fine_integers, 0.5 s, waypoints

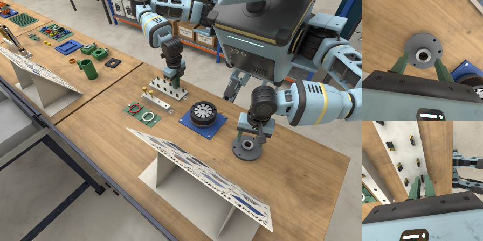R 386 -225 853, 0 0 -100, -100 -1 0, 12. L 486 224 878, 1 0 -100, 33 -94 0, 66. Base. Camera 939 324 1522, -45 -44 -77, -64 77 -7
38588,-22537,85333,22369,-22040,42,1216,48622,22414,87758,-30953,-5263,-191,6583,0,0,0

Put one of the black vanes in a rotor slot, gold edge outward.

38584,-22535,86532,22368,-22041,43,0,48616,22395,87776,-30953,-5253,-196,6583,24,-9,1
